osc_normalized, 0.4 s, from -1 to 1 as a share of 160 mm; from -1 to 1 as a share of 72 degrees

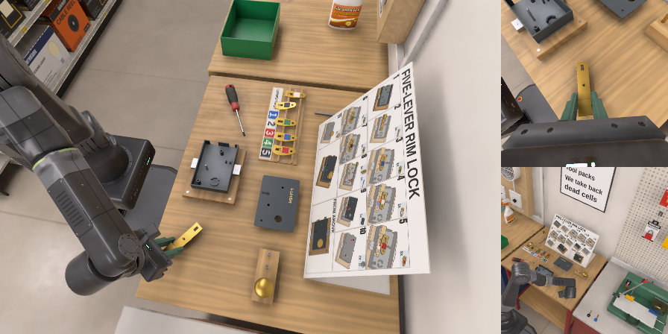R 432 -266 927, 31 44 -84, 82 -57 0, 24. Base. Camera 681 -398 1672, -12 46 -88, 98 18 -4

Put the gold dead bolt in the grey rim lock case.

[0.001, 0.121, 0.222, -0.014, 0.005, 0.180, 1.00, 0.000, 0.000, 0.000]
